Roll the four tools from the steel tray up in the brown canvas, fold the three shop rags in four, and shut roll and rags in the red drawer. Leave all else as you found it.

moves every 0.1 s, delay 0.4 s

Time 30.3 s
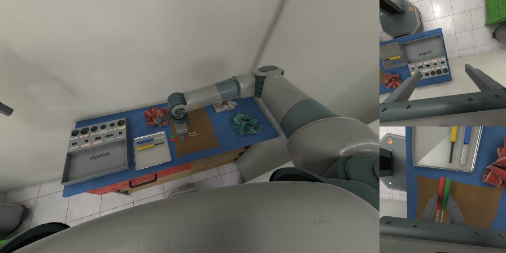C558 R491665336500600500476500597027e572584349 L346583308500600500402500479128e336531225 E488558

R514516508
hold
hold
hold
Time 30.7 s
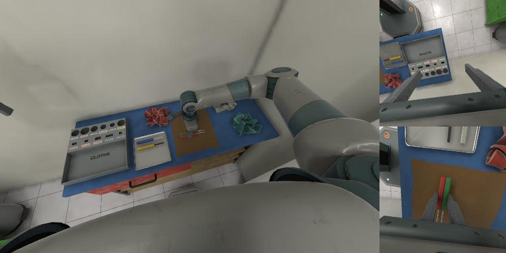C558 R501670341500600500476500597027e583584347 L346583308500600500402500479128e336531225 E488558

hold
hold
hold
R501500499
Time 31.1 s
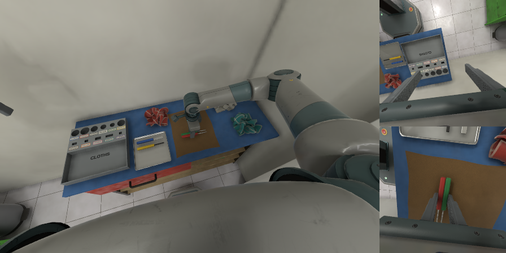C558 R503673343500600500476500597027e586585346 L346583308500600500402500479128e336531225 E488558

R501502499
R500503499
R500504499
R500504499
R501505499
R501505499
R501505500
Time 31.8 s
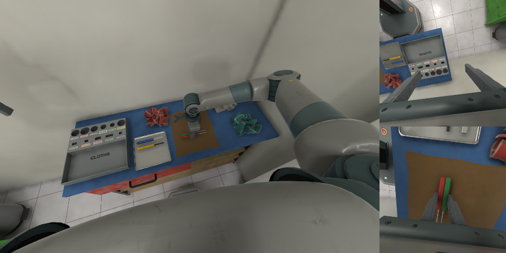C558 R503674343500600500476500597027e586586345 L346583308500600500402500479128e336531225 E488558

R500504500
R500504500
R501499499
hold
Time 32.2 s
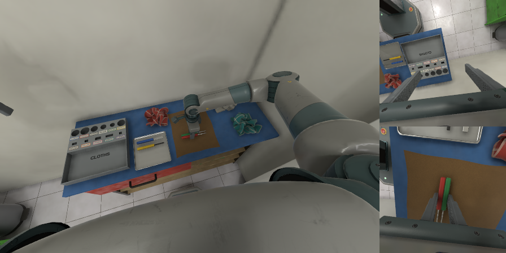C558 R503676343500600500476500597027e586587345 L346583308500600500402500479128e336531225 E488558

hold
hold
hold
hold
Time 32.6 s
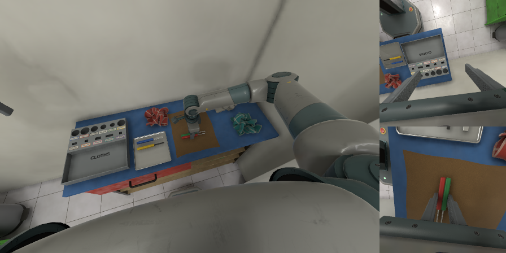C558 R503676343500600500476500597027e585587345 L346583309500600500402500479128e336531225 E488558

hold
hold
hold
hold
R501499500500500500515
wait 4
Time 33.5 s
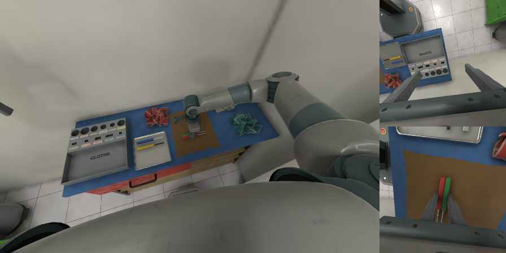C558 R503676343500600500476500597027e586587345 L346583308500600500402500479128e336531225 E488558

hold
R501491499
R501483499500500500503
R501476499
R499474498500500500512
R491476495
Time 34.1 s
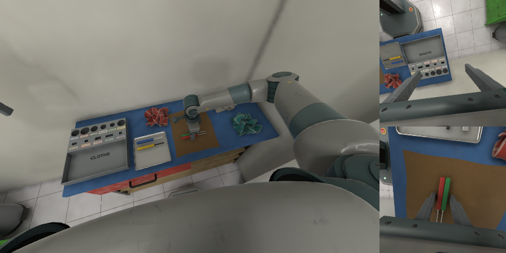C558 R503676343500600500476500597042e586587345 L346583308500600500402500479128e336531225 E488558

R480479494500500500511
R472481492
R467483491
R459488489
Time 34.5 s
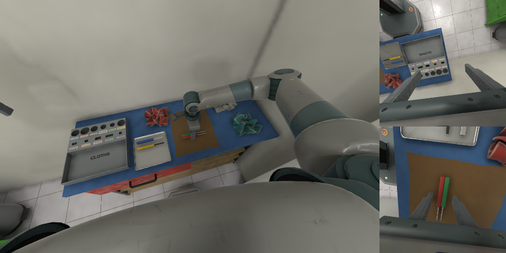C558 R503671343500600500476500597055e586584346 L346583308500600500402500479128e336531225 E488558

R452493488500499500500
R446497486
R442499486500498501500
R441500485
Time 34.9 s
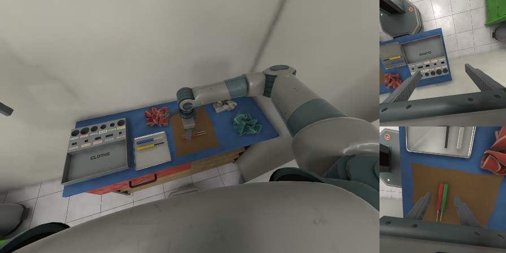C558 R496665341500600500476500597066e579583348 L346583308500600500402500479128e336531225 E488558

R441501485
R441501485500498500500
R441501485
R441500486
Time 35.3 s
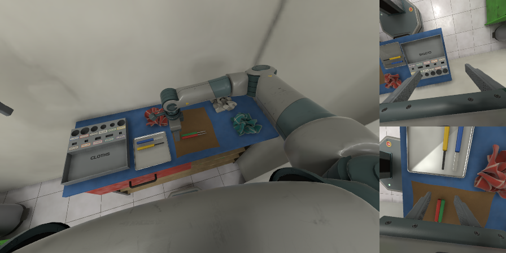C558 R480663337500600500476500597066e563584350 L346583308500600500402500479128e336530225 E488558

R443501486501499501500
R454504489501499501500
R468509491
R478512494
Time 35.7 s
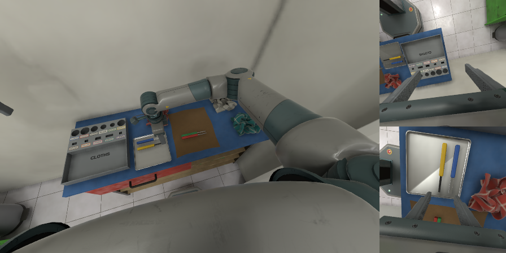C558 R464664334500600499474501597066e545586348 L346583308500600500402500479128e336530225 E488558

R484514496
R490514497
R495513498
R499513498
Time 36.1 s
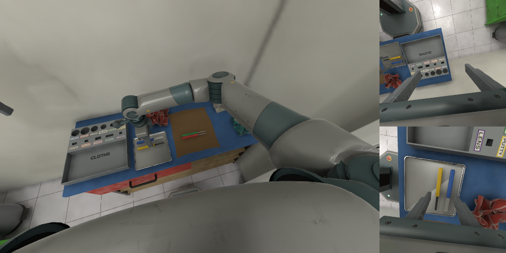C558 R447665330500600500473501596066e530587344 L346583308500600500402500479128e337530225 E488558

R500512499
R501512499
R501512500
hold
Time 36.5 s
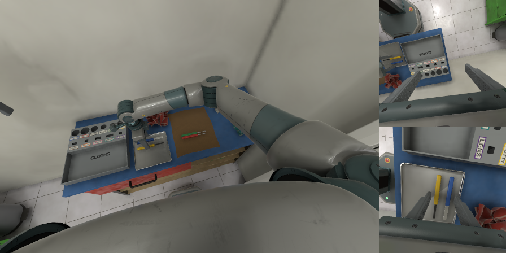C558 R442670329500600500473500596066e525590342 L347583308500600500402500479128e337530225 E488558

R501505499
hold
hold
hold
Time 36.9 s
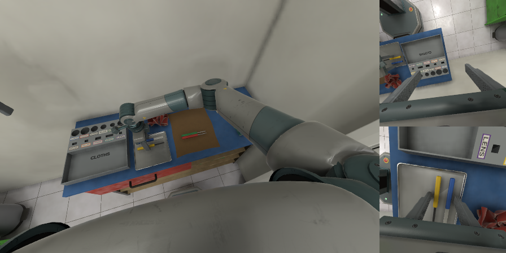C558 R442674329500600500473500596066e525592341 L346583308500600500402500479128e337530225 E488558

R501499499500500500494
hold
R501499500500500500494
hold
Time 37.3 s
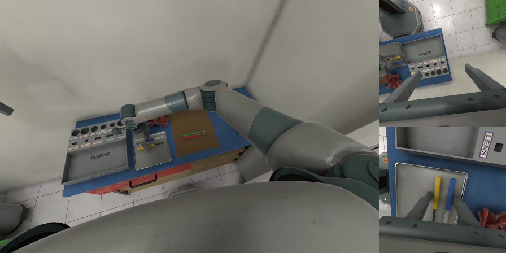C558 R442675329500600500473500596066e525592340 L346583308500600500402500479128e337530225 E488558

R501498500500500500494
hold
R501499499500500500494
hold
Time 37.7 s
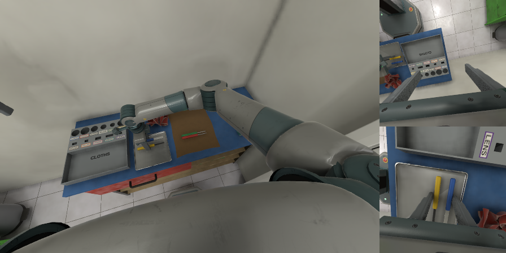C558 R442675329500600500473500596056e525592340 L346583308500600500402500479128e337530225 E488558

R501499499500500501494
R501499499
R501499499500500500494
R501499499500500500500
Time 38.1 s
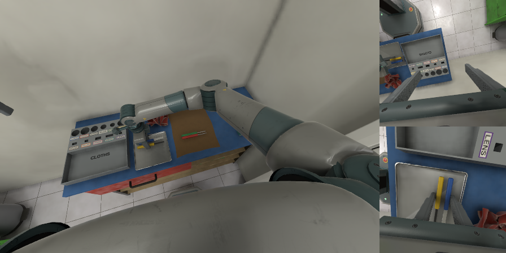C558 R442675329500600500473500596044e525592340 L346583308500600500402500479128e337530225 E488558

R501499499500500500494
hold
R501499500500500500494
hold
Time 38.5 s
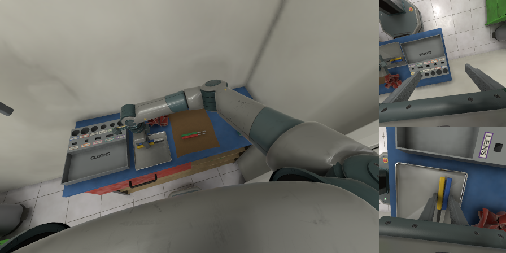C558 R442675329500600500473500596032e525592340 L346583308500600500402500479128e337530225 E488558

hold
R501499499
hold
hold
hold
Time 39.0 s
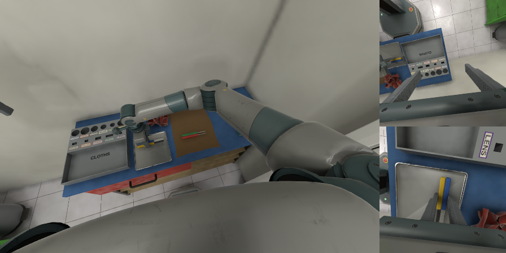C558 R442675329500600500473500596027e525592340 L346583308500600500402500479128e337530225 E488558

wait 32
R502490500
R503482500
R504475501
R507473501
R515475503
R524478505
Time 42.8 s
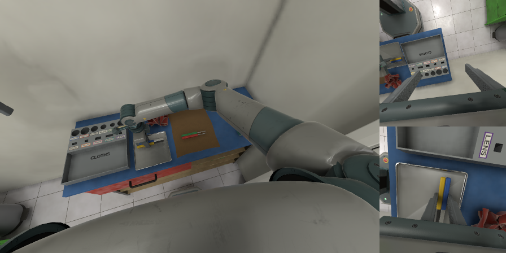C558 R442674329500600500473500596027e525592340 L346583308500600500402500479128e337530225 E488558

R531481506
R536483508
R543488509
R549493510500501500500
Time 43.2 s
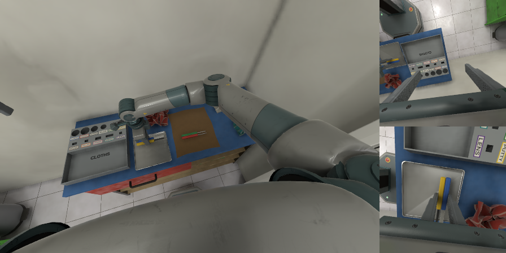C558 R444667329500600500473500596027e527588343 L347583308500600500402500479128e337530225 E488558

R555498511
R557500512500502500500
R558501512
R558501512
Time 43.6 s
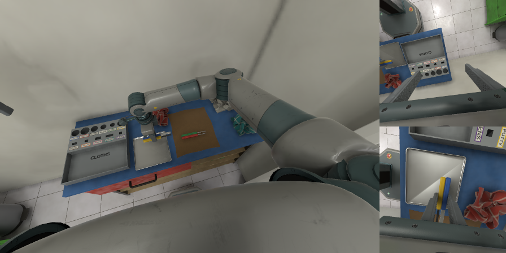C558 R455662332500600500473500596027e537585347 L346583308500600500402500479128e337530225 E488558

R558501511500501499500
R558501511500502499500
R558501512e555492497
R556502512e553492495
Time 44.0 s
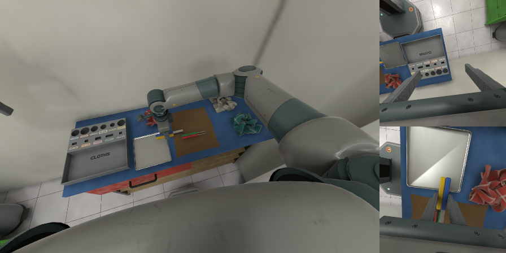C558 R472662336499600500474500597027e554584350 L346583308500600500402500479128e336530225 E488558

R546506510500501500500e543495494
R535510507e532501493
R527515505e523503494
R521516503
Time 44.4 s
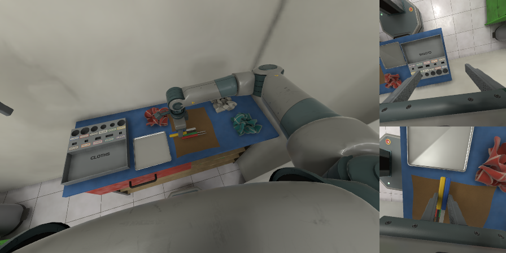C558 R490663340500600500476500597027e571583349 L346583308500600500402500479128e336531225 E488558

R515512502
hold
hold
hold
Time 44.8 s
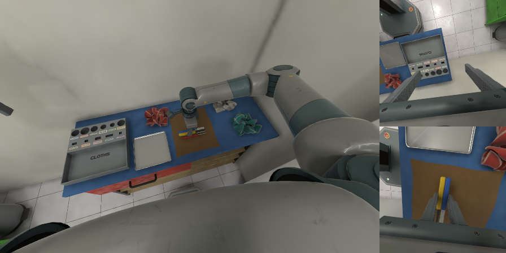C558 R501666342500600500476500597027e583582347 L346583308500600500402500479128e336531225 E488558

hold
hold
hold
hold
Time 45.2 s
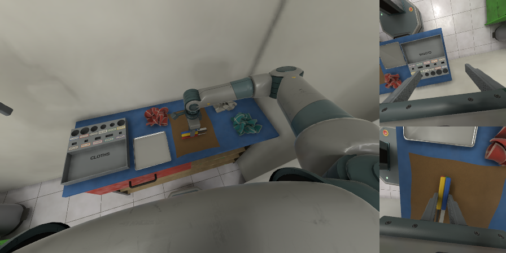C558 R503668343500600500477500597027e587583346 L346582308500600500402500479128e336530225 E488558

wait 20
R501500499
R501502499
R501504499
R500505499
R500505499
R500505499
R501505500
R501505500
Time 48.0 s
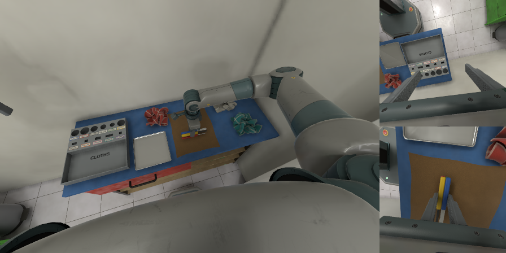C558 R503669343500600500477500597027e587583346 L346582308500600500402500479128e336530225 E488558

R501506499
R501506499
hold
R501502499
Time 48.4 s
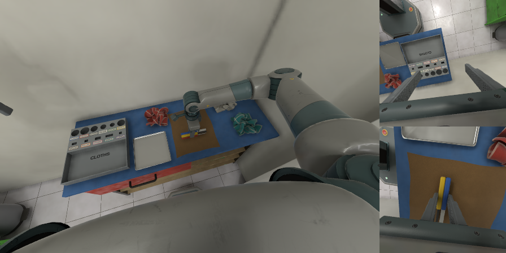C558 R503671343500600500477500597027e586584346 L346582308500600500402500479128e336530225 E488558

R501499499
hold
hold
hold
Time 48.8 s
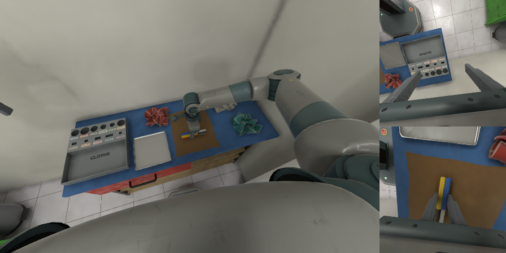C558 R503673343500600500476500597027e586585346 L346582308500600500402500479128e336530225 E488558

hold
hold
hold
hold
R501499499500500500513
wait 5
R501493500
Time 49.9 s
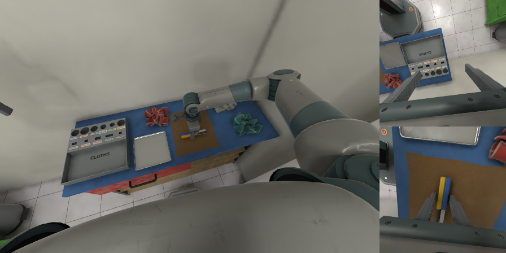C558 R503673343500600500477500597040e586585346 L346582308500600500402500479128e336530225 E488558

R501487500
R501481500
R501479500
R501478500
R501478500
R502484499
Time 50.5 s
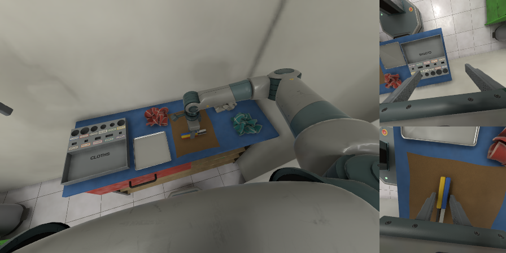C558 R503671343500600500477500597040e586585346 L346582308500600500402500479128e336530225 E488558

hold
hold
R501498499
hold
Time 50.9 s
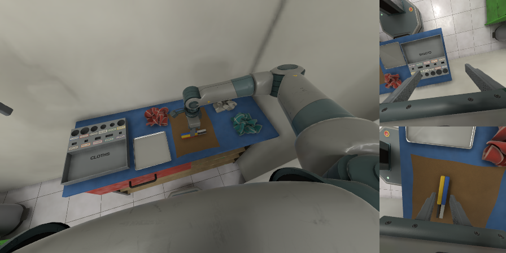C558 R503664343500600500477500597040e587581347 L346582308500600500402500479128e336530225 E488558

hold
R506499497 L520509501500506500492
R512499495500500500497 L538519503500512500484
R518499493 L554528504500516500500
R520499492 L561530505500518500493
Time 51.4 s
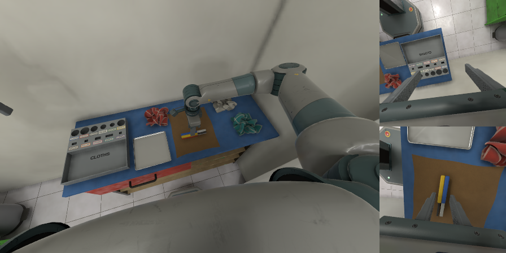C558 R503663343500600500477500597040e587580347 L346582308500600500402500479128e336530225 E488558

R521498491 L563532505500519500500e503493524
R520498491 L563532505501520499492e504490526
R520498491500499500500 L563533505501520499500
R520498491500499500497 L563533504500519499492
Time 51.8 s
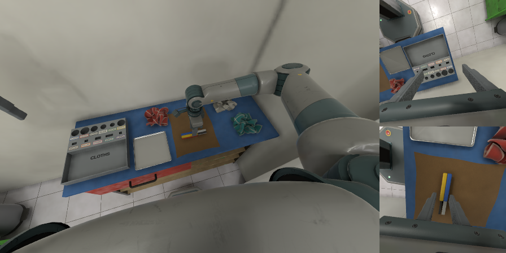C558 R507663342500600500477500597037e590580347 L357588310500600499400500490105e336530227 E488558

R520499491 L564533505500519499500
R520499491 L564533505500519499492
R520499492 L564533505500520499500e514492552
R520498491 L563533505501520499492e517491554
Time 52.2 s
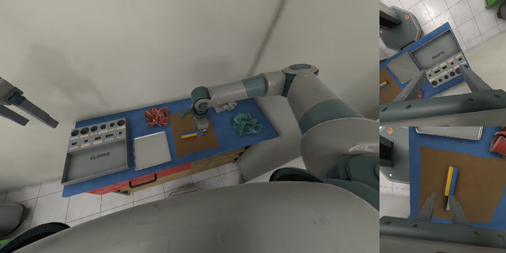C558 R512662339500600500476500597036e595579345 L375599312499600500401499511089e337528234 E488558

R520498491 L563533505501519499500e521494559
R520498491500500500496 L563532505501519499493
R520498491 L563533505500519499500
R520499491 L563533505500520499492
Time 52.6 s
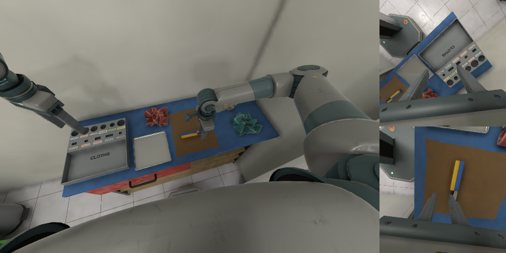C558 R518662337500600500476500597034e601579342 L394609313499600499405499531073e340526248 E488558

R520499491 L563533505500520499500
R520499491500499500500 L563533504500520499492e541511566
R520498491 L563533504500519499500
R519498491500499500497 L563533504501519499496
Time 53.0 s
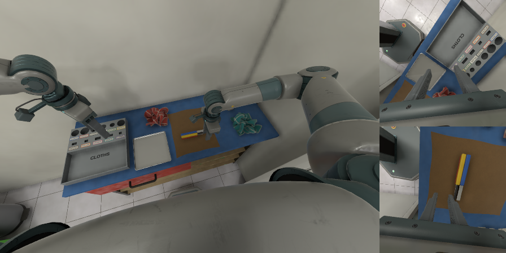C558 R524662334500600500476500597030e606578340 L413620315499600500413500550058e347524267 E488558

R514500493 L561533503501518499500
R508503494 L558534501501517500497
R504505495 L556534499500516500500
R502506496e499500500 L555534498500515499496e552527545
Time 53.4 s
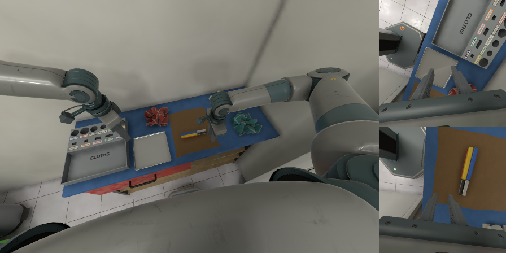C558 R529661332500600500475500597030e612577337 L430629317499600499424500565050e358527287 E488558

R501506496 L554534498500515499500
R500506497 L554534498501515499496
R500506496 L554534498501515499500
R500506496 L554534497501515499497
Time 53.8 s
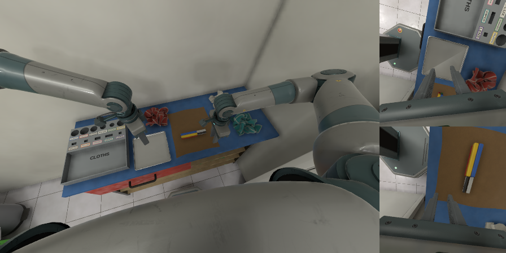C558 R533662330500600500475500597027e615577334 L450641318499600500439500580039e374534305 E488558

R500506496 L554534498500515500500
R500506496 L554534498500515500496e559531523
R500506496 L554534498500515500500e557531519
R500506496 L551534498501515499500e554529515
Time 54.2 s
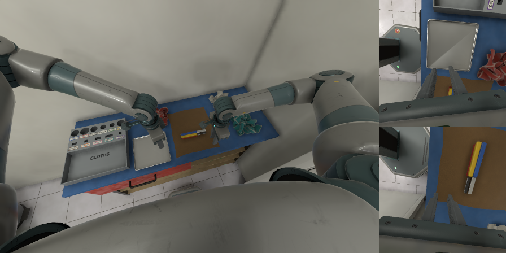C558 R533665329500600500475500597027e615578334 L467652318500600500453500588032e390543317 E488558

R500510497 L538530498501511499500
R500514498 L521527498
R499518499 L508523499
R499518499 L501521499
